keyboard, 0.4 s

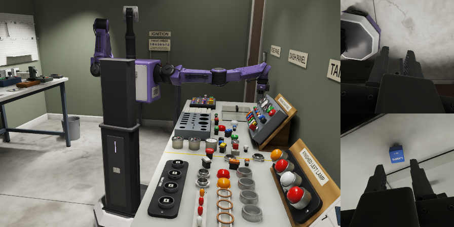R 580 428 1691, 0 100 0, -38 0 -92, 42. L -486 389 2150, 0 100 0, 36 0 93, 28. Base. Camera 520, 0 29 96, 100 -1 0

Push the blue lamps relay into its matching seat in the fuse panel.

R> d1 f44 w1 x5
